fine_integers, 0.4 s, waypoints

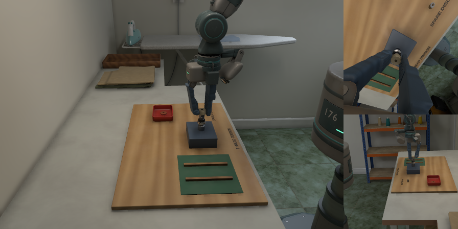R 561 -116 112, 0 0 -100, -100 7 0, 23. Camera 874 569 472, -26 -86 -45, -96 29 -1
56057,-11576,11158,21386,-23006,95,2252

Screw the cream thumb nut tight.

56526,-10723,11113,9473,-30062,104,2
